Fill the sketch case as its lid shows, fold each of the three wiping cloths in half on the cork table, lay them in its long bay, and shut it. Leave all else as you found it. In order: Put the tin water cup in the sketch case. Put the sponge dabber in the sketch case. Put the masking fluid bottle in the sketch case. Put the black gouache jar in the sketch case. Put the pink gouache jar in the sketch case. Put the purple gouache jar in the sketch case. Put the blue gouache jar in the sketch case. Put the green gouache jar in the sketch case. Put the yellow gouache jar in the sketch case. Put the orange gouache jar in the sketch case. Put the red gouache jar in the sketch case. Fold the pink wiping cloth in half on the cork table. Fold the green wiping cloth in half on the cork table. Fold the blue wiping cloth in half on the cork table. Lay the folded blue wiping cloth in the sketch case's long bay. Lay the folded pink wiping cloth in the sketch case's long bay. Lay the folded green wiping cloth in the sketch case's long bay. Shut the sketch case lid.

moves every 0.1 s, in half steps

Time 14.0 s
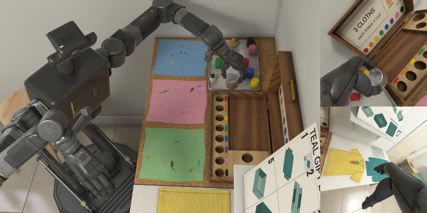C550 R427769406500600500577500436096t515488623i521606624m504606625r487607622l472604602e343760402 L546829553500600500407499536049t515489624i523425626m507425625r490458556l478458551e476788627

L511498392500494500500
L512498391500494500500e573518421
L511498392498492499500e566512421
L511496392499492497500
L510496394501494498500
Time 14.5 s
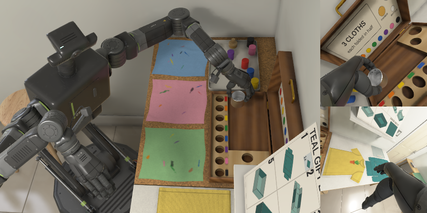C550 R427769406500600500577501436096t515488623i521606624m504606625r487607622l472604602e343761402 L549829528500600500405500531049t515489624i523425626m507425625r490458556l478458551e492792609

L510496394501494498500
L510496394500494500500
L510498394500494500500
L511496392498494499500
L510498394499494497500
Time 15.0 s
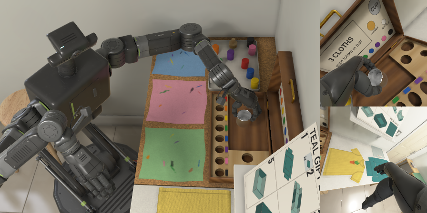C550 R427769406500600500577500436096t515488623i521606624m504606625r487607622l472604602e343761402 L552829502499600500403499526049t515489624i523425626m507425625r490458556l478458551e503794586

L510498394499494497500
L510498394500492500500
L512496393500492500500
L512496393
L511498395499494497500e490488384
